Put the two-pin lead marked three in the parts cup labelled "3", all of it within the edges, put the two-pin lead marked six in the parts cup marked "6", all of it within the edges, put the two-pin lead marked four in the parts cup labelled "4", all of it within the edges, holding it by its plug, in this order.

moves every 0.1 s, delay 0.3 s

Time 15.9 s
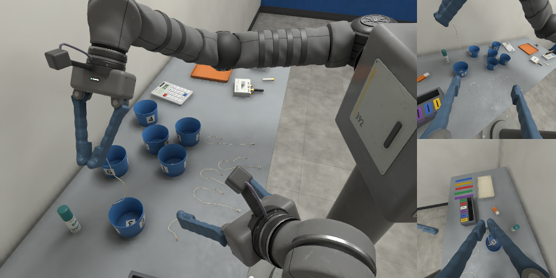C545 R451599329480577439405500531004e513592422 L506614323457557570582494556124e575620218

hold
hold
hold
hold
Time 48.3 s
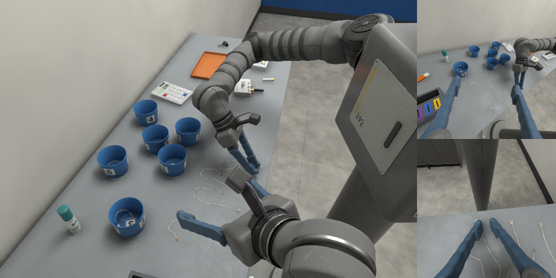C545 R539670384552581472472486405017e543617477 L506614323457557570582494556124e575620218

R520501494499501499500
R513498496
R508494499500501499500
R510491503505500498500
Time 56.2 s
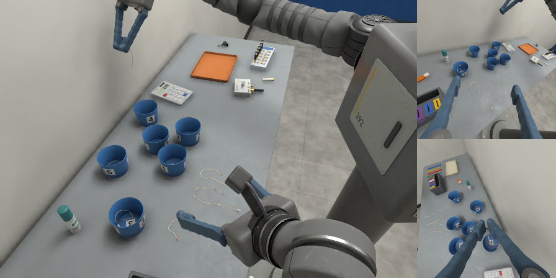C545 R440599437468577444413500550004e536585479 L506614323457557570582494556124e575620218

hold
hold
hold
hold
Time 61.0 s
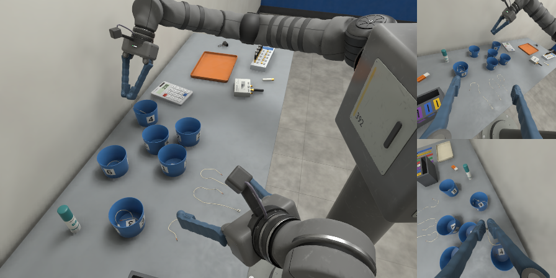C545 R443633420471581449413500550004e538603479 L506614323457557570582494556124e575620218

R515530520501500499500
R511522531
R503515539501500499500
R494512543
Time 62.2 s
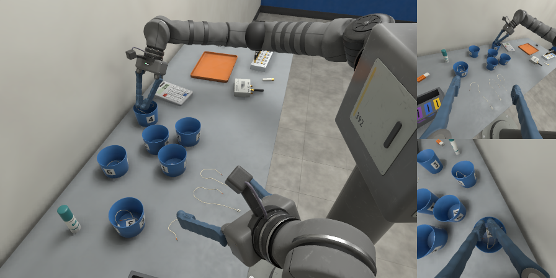C545 R445655441473583451413501550004e546609483 L506614323457557570582494556124e575620218

hold
R500501500
hold
hold
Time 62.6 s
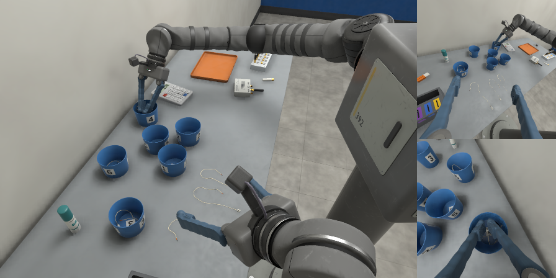C545 R446661442472583451413501550004e547612483 L506614323457557570582494556124e575620218

hold
hold
hold
R500500500500500500513
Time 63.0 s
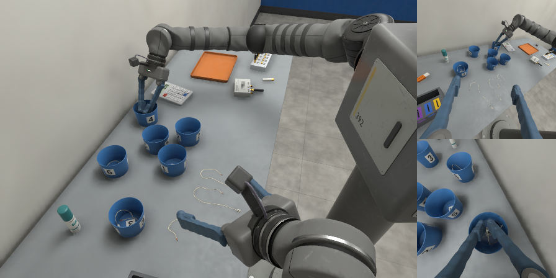C545 R446661442472583451413501550004e547612483 L506614323457557570582494556124e575620218

hold
hold
hold
R500499500
R500492500
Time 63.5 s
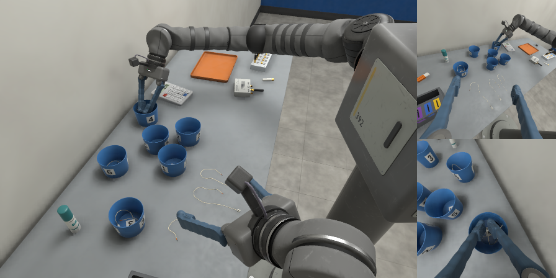C545 R446661442472583451413501550009e547612483 L506614323457557570582494556124e575620218

R500484500
R500476500
R500471500
R500464500
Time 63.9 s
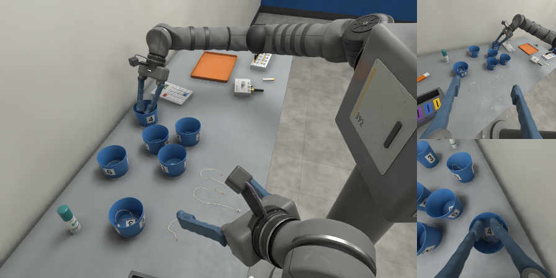C545 R446661442472583451413501550019e547612483 L506614323457557570582494556124e575620218

R500460500
R500462500
R500470500
R500481500
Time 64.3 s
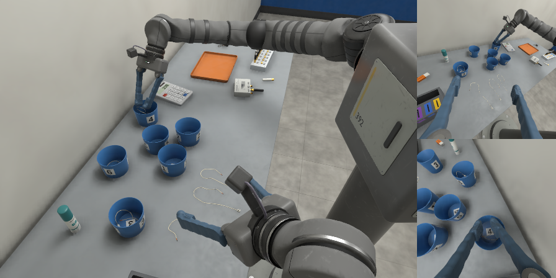C545 R446652442472583451414500550019e546608485 L506614323457557570582494556124e575620218

hold
hold
hold
hold
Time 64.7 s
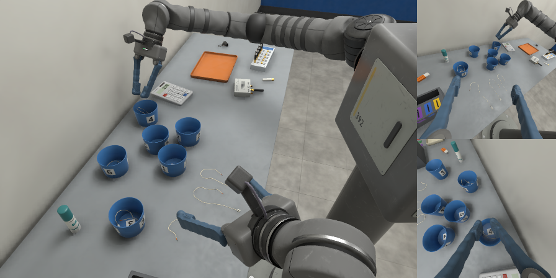C545 R446642442472583452414500550019e545603485 L506614323457557570582494556124e575620218

hold
hold
hold
hold
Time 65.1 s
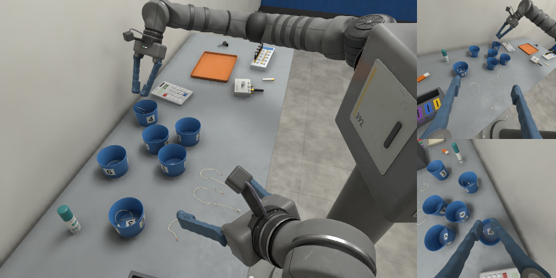C545 R446641442472583451413501550019e545603485 L506614323457557570582494556124e575620218

hold
R506494499497500502510
R513487497493500505527
R523479495487500508500
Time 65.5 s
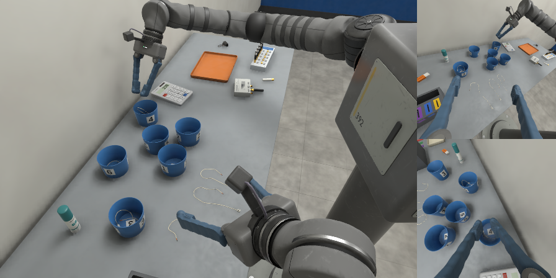C545 R446641442472583451413501550019e545603485 L506614323457557570582494556124e575620218

R529473493483500510535e542516525
R533469493481500511500e547516525
R533468493481500511508
R528473494484500509500
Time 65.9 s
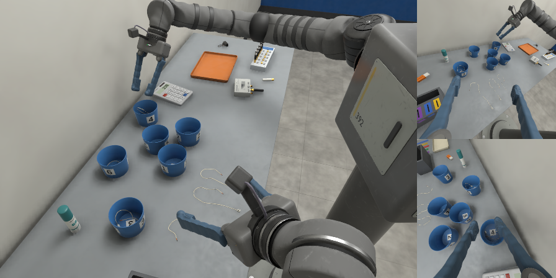C545 R449637441469579446414500550046e550604489 L506614323457557570582494556124e575620218

R522479495487499507500
R513487497
hold
R502497499498500501500
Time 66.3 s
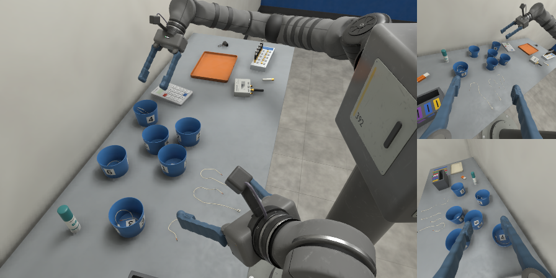C545 R459628439460562433414500551070e565609497 L507614323457557570582494556124e575620218

hold
hold
R500500500
hold
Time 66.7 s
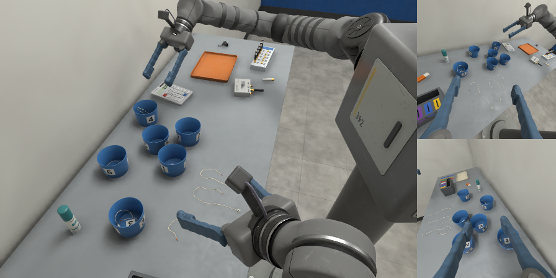C545 R463625438459556428413500550070e569609499 L506614323457557570582494556124e575620218

hold
hold
hold
hold
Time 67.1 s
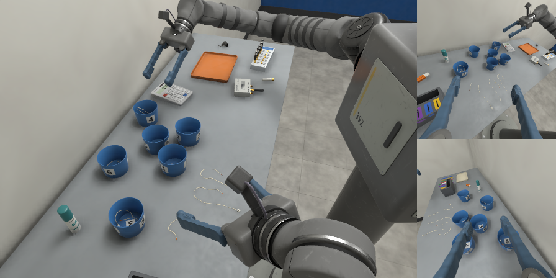C545 R463625438458556428414500550070e570609499 L506614323457557570582494556124e575620218

hold
hold
hold
hold
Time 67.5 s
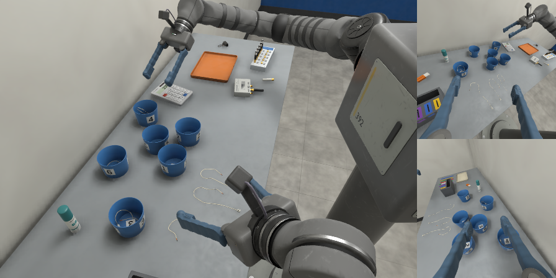C545 R463625438458556428414500550070e570609499 L506614323457557570582494556124e575620218

done
